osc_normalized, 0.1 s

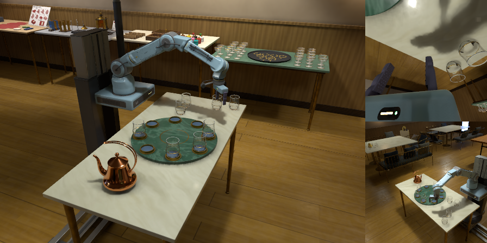R 725 -21 150, 1 0 -100, -71 71 0, 72. Base. Camera 1140 -1550 827, -34 81 -47, 92 39 0

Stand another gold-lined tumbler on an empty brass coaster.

[0.000, 0.000, 0.000, 0.000, 0.000, 0.000, -1.00, 0.000, 0.030, 0.000]
